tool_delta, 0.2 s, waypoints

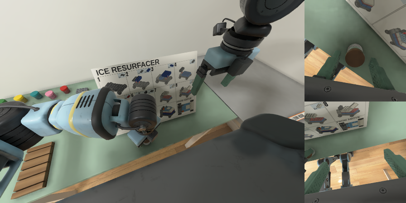R 189 234 236, 0 100 0, 95 0 33, 110. L -25 428 134, -1 100 1, 67 0 74, 58. Base. Camera 478, 0 80 60, 100 0 0

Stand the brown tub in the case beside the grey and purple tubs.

R500500500 L500500503501499499500 B500500500
